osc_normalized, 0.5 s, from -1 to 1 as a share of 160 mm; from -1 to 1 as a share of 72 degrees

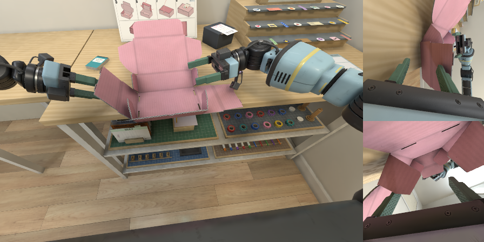R 626 -98 887, -8 98 -17, -99 -6 16, 108. L 586 202 873, 21 -83 -52, -22 -56 80, 60. Base. Camera 228 -8 1162, 59 -7 -80, -11 -99 0

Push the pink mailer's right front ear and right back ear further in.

[-0.127, -0.013, 0.012, 0.002, -0.033, -0.002, -0.97, 0.000, 0.000, 0.000, 0.000, 0.000, 0.000, -0.10, 0.000, 0.000, 0.000]
